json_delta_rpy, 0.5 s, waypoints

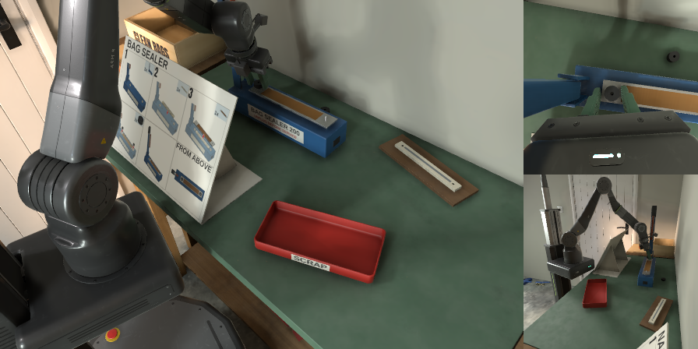R 570 288 104, 30 17 -94, 51 -86 0, 37. Base. Camera 144 -604 736, 29 64 -71, 87 -48 -7

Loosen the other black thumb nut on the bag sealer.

{"arm": {"position": {"x": 0.8, "y": -2.7, "z": 0.0}, "rotation": {"roll": 0.3, "pitch": 0.0, "yaw": 15.9}, "grip": 0.17}, "base": {"forward": -0.3, "left": 0.3, "turn_left": 0.0}}
